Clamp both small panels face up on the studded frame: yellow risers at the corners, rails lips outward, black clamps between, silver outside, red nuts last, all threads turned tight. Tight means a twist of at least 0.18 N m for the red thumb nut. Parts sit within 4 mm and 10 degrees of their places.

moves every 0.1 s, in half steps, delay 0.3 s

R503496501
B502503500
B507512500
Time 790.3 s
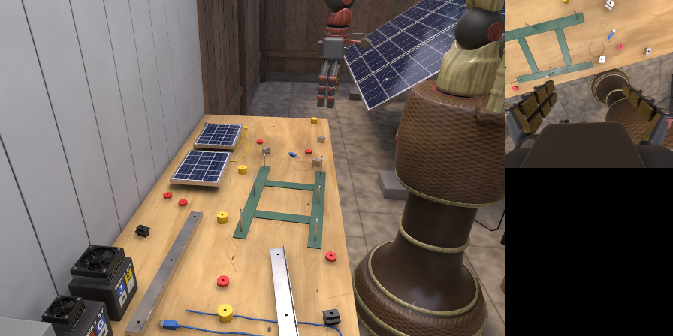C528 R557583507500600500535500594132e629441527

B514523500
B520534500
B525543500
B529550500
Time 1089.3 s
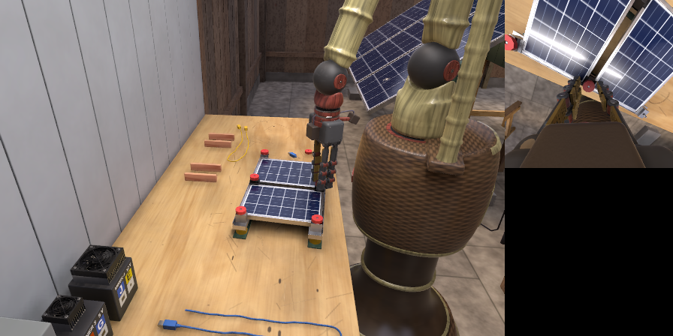C528 R546625464500600500444500583035e590464485

R502496499500384500500
R501498502500384500500
R501496502501388502479
R503496501501404502500
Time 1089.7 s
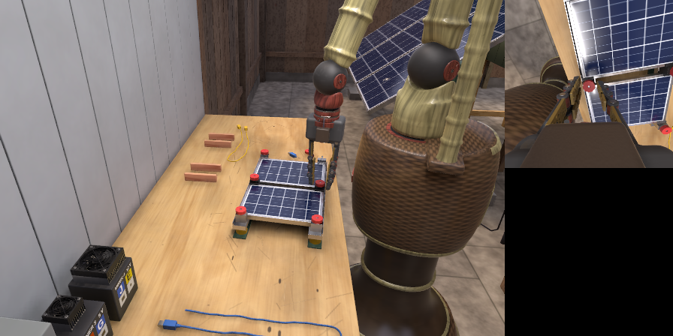C528 R546625464500600500401500512035e590464485

R504496500500430500500
R503498501500484500500
R501498502500538500500
R501498502500578500500
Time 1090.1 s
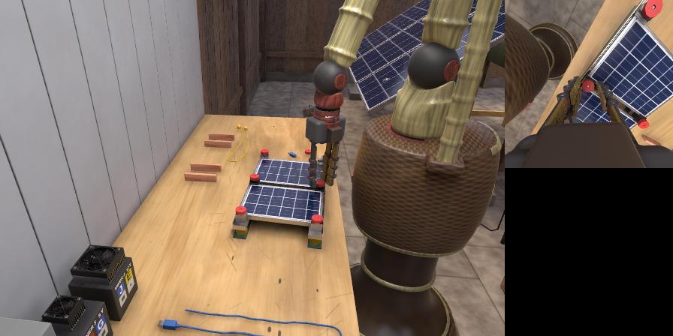C528 R546625464500600501419500441035e590464485

R501498502498600501500
R501498502498608501500
R501498502500610500500
R503498501500612500500
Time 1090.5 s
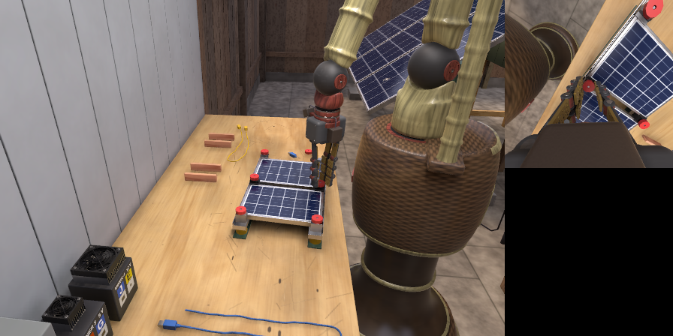C528 R546625464500600501408500461025e590464485

R503498501500612500500
R503498501500612500500
R503498501501614502500
R502498499501616502500
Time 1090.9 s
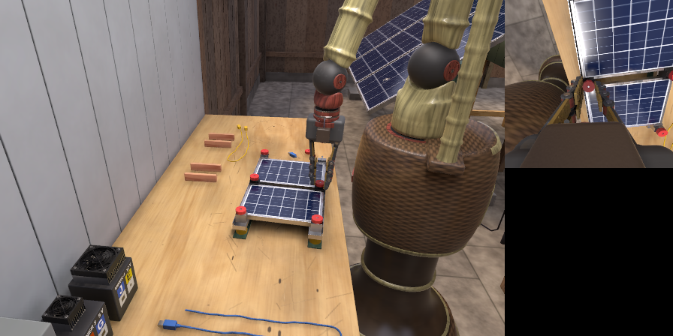C528 R546625464500600500412500547024e590464485

R499498498498614501500
R500498500498616501500
R500498500498614501500
R500498500499600503500
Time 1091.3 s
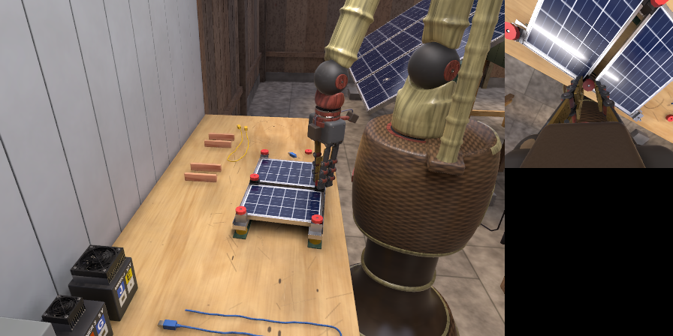C528 R547625464500600501471499596024e590464485

R501498502501580502500
R502498499500548500500
R502498499
hold
